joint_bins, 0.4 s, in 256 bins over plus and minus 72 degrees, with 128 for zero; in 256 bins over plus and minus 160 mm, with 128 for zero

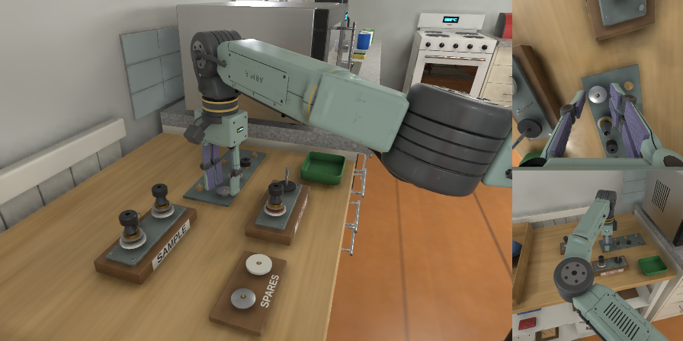R joints -40 103 88 76 77 95 -108, 824 13 36, 0 0 -100, 95 -32 0, 40. Torso joints 599. Camera 620 544 369, 22 -85 -48, -97 -26 1

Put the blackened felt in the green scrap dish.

121 135 121 139 120 133 121 96 128
